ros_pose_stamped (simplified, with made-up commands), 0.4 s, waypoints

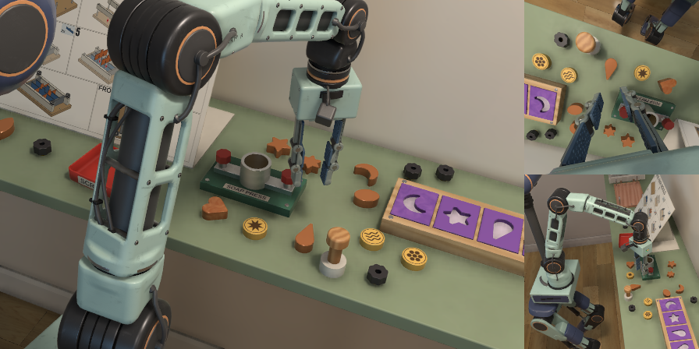R 477 -37 1048, 0 -1 -100, -67 74 0, 37. Camera -412 -400 1794, 70 36 -62, 51 -85 9
pose: {position: {x: 0.4772, y: -0.0373, z: 1.0484}, orientation: {x: 0.360, y: -0.933, z: 0.003, w: 0.001}}
gripper: {position: 0.0373}

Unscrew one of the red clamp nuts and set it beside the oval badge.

pose: {position: {x: 0.5045, y: -0.0003, z: 1.0461}, orientation: {x: 0.105, y: -0.994, z: 0.002, w: -0.001}}
gripper: {position: 0.0363}
